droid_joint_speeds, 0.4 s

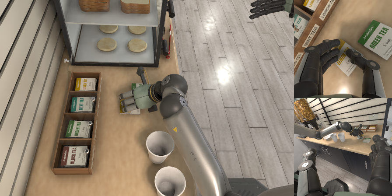R joints 13 56 3 119 -61 35 159, 466 -162 1206, 15 97 -17, 96 -19 -23, 126, tips 0 -75 145, 23 74 147, 0 74 147, -23 74 147. L joints 26 28 -24 94 -35 -71 133, 686 267 932, 62 16 -77, -19 -92 -35, 13, tips 0 15 143, 23 -15 145, 0 -15 145, -23 -18 146. Torso joints 821. Camera 323 617 1630, 38 -47 -80, -72 -69 6

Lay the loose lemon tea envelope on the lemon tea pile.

[0.00, 0.00, -0.01, -0.01, 0.00, 0.00, -0.01, 0.00, 0.000, 0.000, 0.000, 0.000, 0.000, 0.000, 0.000, 0.000, 0.000, 0.000, 0.000, 0.000, -0.35, 0.01, 0.21, 0.44, -0.25, -0.03, 0.01, 0.88, 0.000, 0.005, 0.003, 0.000, -0.001, 0.003, 0.000, -0.001, 0.003, 0.000, -0.001, 0.002, 0.002]
